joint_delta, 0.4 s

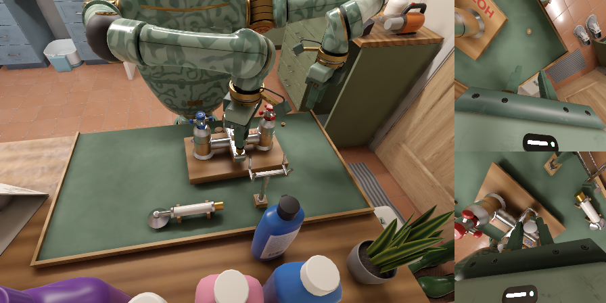R joints 113 -9 -94 59 -111 111 -24, 512 97 1031, 0 1 -100, 83 -56 0, 29. L joints 142 71 -122 122 -111 111 -132, 399 338 1033, 0 1 -100, -60 80 0, 34. Torso joints 279. Base. Camera 892 -19 1440, -63 13 -76, 17 98 3

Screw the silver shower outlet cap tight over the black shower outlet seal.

R485509497518494485517471 L500501500500500500500500 B500500500
